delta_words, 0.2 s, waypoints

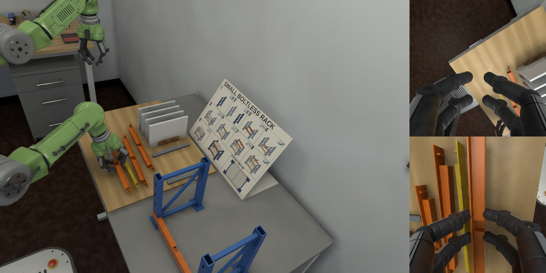R -222 806 726, 23 96 14, -83 26 -49, 13, tips 19 -14 145, 18 15 146, -18 15 146, -18 -14 145. L -364 572 1052, 0 100 0, 100 0 -3, 14, tips 18 15 147, 18 -15 147, -18 -14 147, -18 15 146. Base. Camera 872, 9 65 75, 99 -13 0

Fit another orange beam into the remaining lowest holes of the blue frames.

R up 40 near 1 tipaway 0 close 13t500520490i500468482m500468482r500531483 L right 0 tipaway 0 open 1t500500500i500500500m500500500r500500500 B500500500
